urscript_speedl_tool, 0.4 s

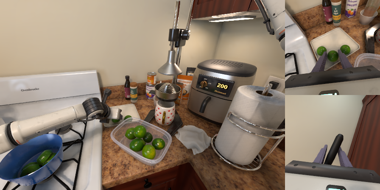R 195 -231 618, -27 -31 91, 96 -18 22, 44. L -152 427 524, 10 72 69, 99 0 -14, 48. Base. Head 0 29. Camera 1378, 0 48 88, 100 0 0

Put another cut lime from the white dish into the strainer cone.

speedl(in_tool([0.000, 0.000, 0.000, 0.00, 0.00, 0.00]), a=5) # right
rq_move(166) # right
speedl(in_tool([0.107, 0.061, -0.110, -0.48, 0.20, 0.34]), a=5) # left
rq_move(162) # left
set_base([0.000, 0.000, 0.000])
set_head([0.00, 0.00])
